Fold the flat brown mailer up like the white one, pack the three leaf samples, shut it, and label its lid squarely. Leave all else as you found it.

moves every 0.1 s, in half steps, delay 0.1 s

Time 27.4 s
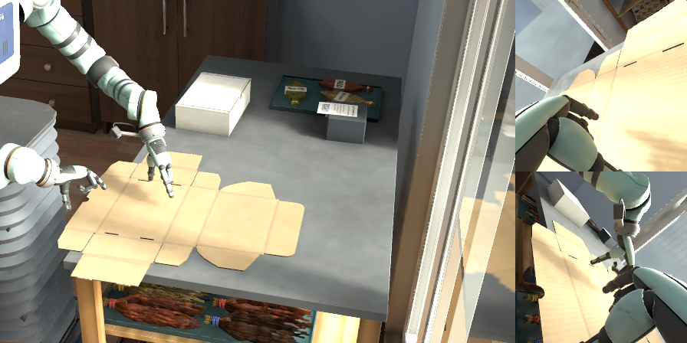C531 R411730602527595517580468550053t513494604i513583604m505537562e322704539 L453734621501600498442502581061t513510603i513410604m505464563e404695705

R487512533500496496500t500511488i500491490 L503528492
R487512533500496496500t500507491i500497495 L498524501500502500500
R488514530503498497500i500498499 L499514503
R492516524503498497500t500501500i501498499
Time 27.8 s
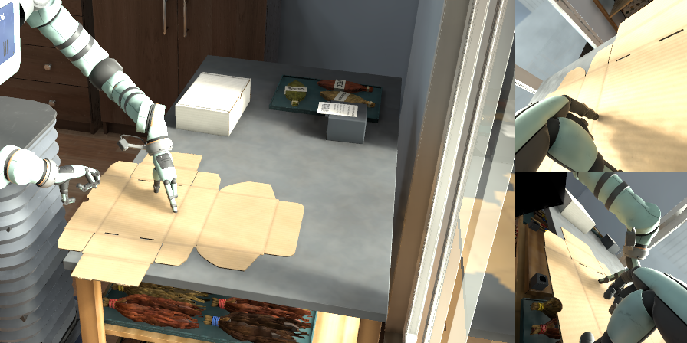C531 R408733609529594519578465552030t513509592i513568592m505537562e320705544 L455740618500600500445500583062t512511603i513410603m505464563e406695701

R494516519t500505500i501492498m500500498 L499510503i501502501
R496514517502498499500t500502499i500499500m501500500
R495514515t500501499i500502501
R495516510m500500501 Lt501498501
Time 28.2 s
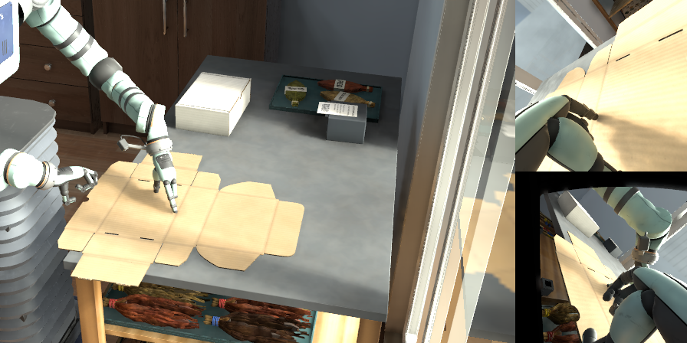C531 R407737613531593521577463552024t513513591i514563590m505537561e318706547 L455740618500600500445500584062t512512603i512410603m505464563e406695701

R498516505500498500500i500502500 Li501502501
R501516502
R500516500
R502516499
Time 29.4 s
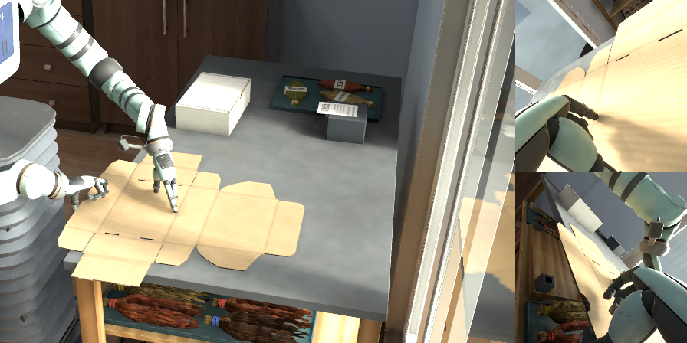C531 R412742614531593521576463553028t515511591i513567591m505537562e325707546 L455740618500600500445500584062t513511603i513410603m505464563e406695701

R518450508500484500500t497501499
R528448506501484502500t497502499 Li501504501
R539450507500482500500t496503499
R549458505500482500500t497503499 Lt502496502
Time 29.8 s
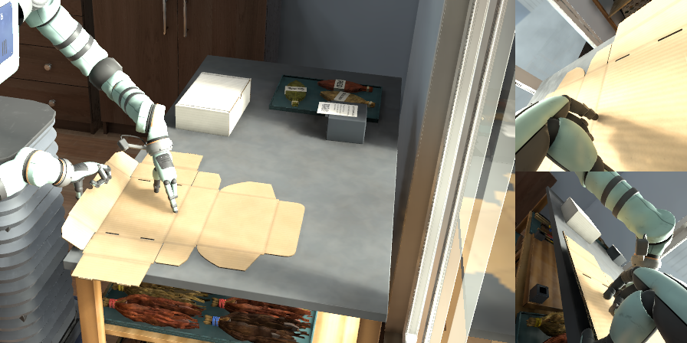C531 R416733615529593524571463560029t515510591i513567591m505537562e334706541 L455740618500600500445500584062t512511603i512410603m505464563e407695701

R556468500500482500500t497503499 Li502505502
R557480498500480500500t497503499 Lt503495502
R556492496500480500500e582464469
R554502495500482500500 Li502507502
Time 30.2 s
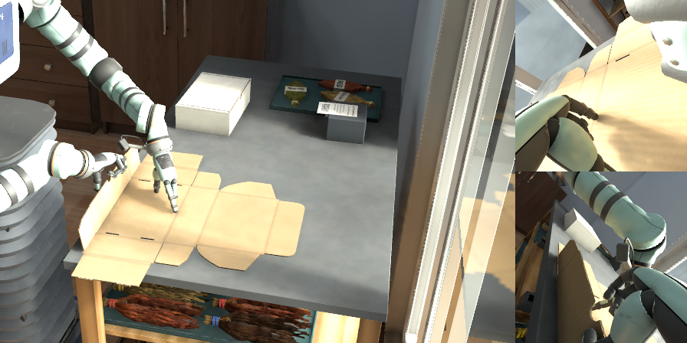C531 R426727615525593528562462569028t514511591i513567591m505537562e352701533 L455740618500600500445500584062t512511603i513410603m505464563e406695701

R549512494500484500500 Li502508502
R543518494500486500500t497502499 Li501509502
R534520493 Li501510503
R526520494500496500500 Li501512503
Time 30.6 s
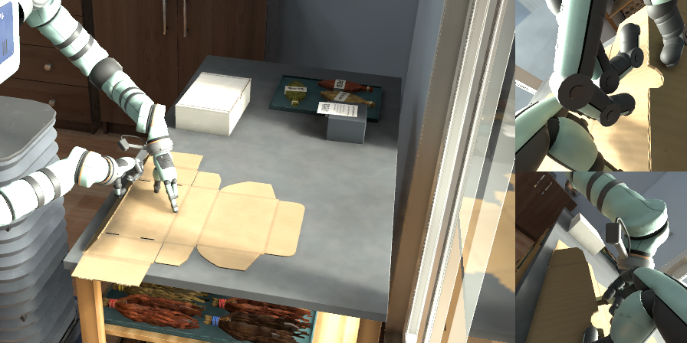C531 R437729614522593531553462576026t513513590i513567591m505537562e367694529 L455740618500600500445500584062t513511603i513411603m505464563e406695701

R518518495t497500500 Li501513504
R510516494498498501500t495500500 Lt503495501i502514503
R484488480493488503500t493499500 Li502514503
R455458461489478504500t492498500
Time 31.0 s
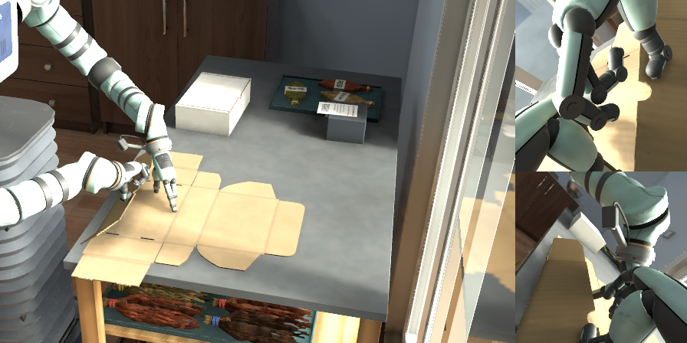C531 R439731613521593530552463577024t517515590i513567591m505537562e370691528 L455740618500600499445501584059t512510603i513413604m505464563e406695701

R438446444490474506500t494497500
R430450435491474505500t497497500
R428462429497474503500
R430474424501476502500t503499500e447438435 Lt502494501i500512502
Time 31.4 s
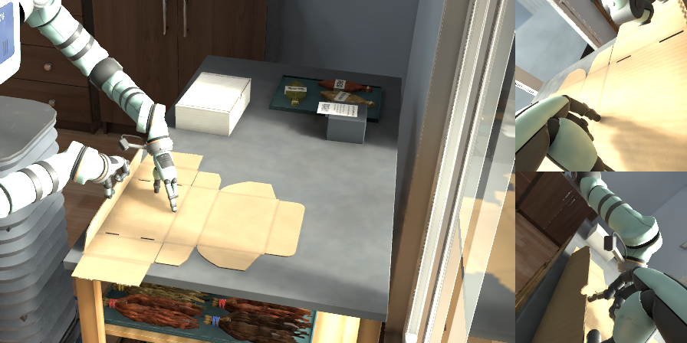C531 R428722601513596525540472587027t509513590i513567591m505537562e369678513 L455740618500600498445502584060t513511603i514414605m505464563e406695701

R443480430508484499500e435456448
R454484442518490495500t504500500
R468490456527496492500
R479492467533502492500 Lt502496500i500512502
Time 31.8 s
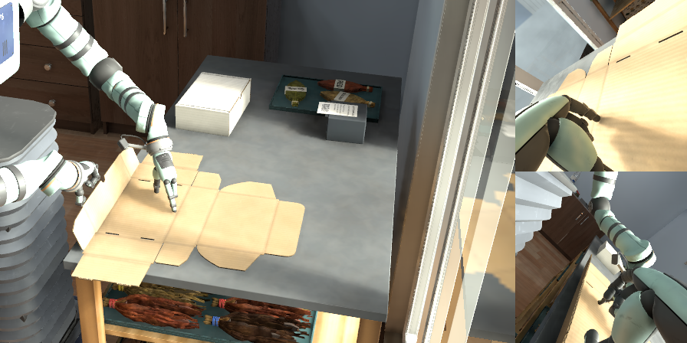C531 R415717587511594532528466589027t512512590i513567591m505537562e356668502 L455740617500600499445501584058t513510603i513414604m505464563e406695701

R483492472535506491500
R486492475534506489500
R492494486522504491500
R497498497
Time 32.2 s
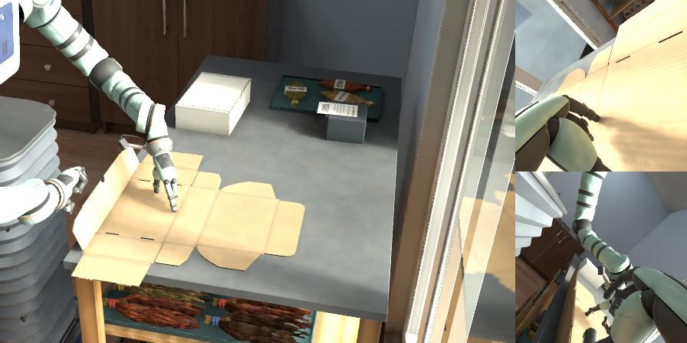C531 R412715580519582554527443577027t513512590i513567591m505537562e339675503 L455740617500600499445501584058t513509602i513415604m505464563e406695701

hold
hold
Lt502497501
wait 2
R501498504
hold
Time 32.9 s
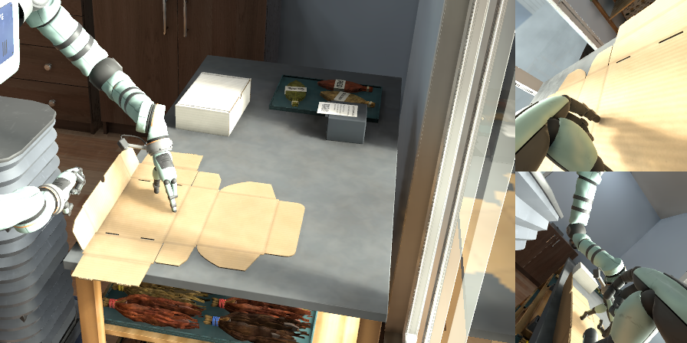C531 R411715580521580557527439575027t513512590i513567591m505537562e336677504 L455740617500600499445501584058t513510603i513415605m505464563e406695701

hold
R499496503 Lt502497500
hold
hold
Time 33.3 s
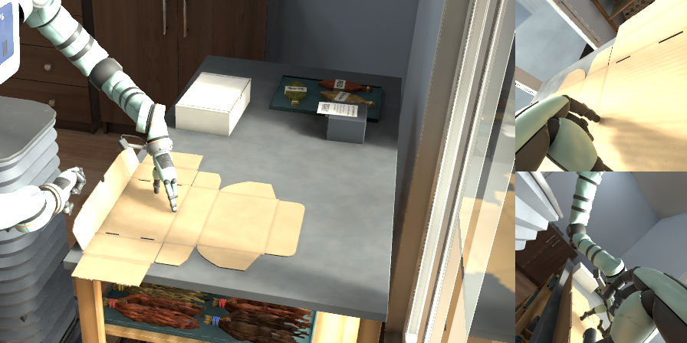C531 R411715580521580557527440575027t513512590i513567591m505537562e337677505 L455740617500600499445501584058t513509603i513415604m505464563e406695701

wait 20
Lt501497500
hold
hold
hold
hold
hold
hold
Lt501497501
hold
hold
hold
hold
hold
Lt501497500
hold
hold
hold
hold
hold
hold
R490532497 Lt502497501
R483562494
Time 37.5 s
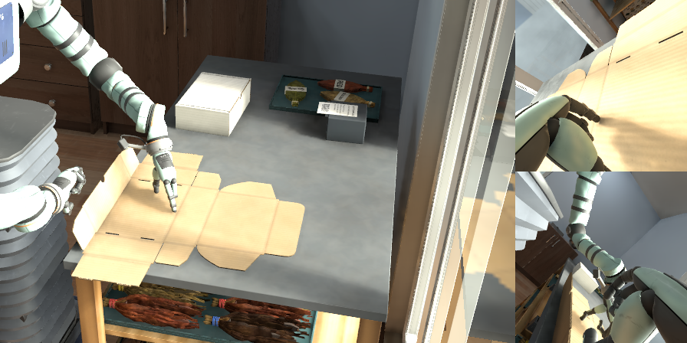C531 R411715580521580557527440575027t513512590i513567591m505537562e337677504 L455740617500600499445501584057t513509602i513415604m505464563e406695701

R492564497
R508552499
R532524494
R552494491
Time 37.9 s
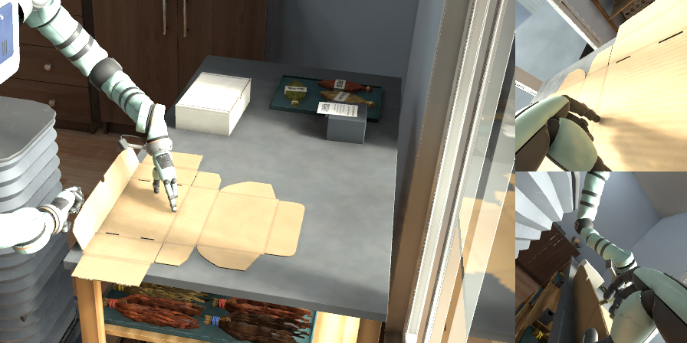C531 R410728579521579557527439575027t513512590i513567591m505537562e334684510 L455740617500600499445501584057t513509602i513415604m505464563e406695701

R561484496e553496499
R560486505
R557486519
R551488532 Lt502497500
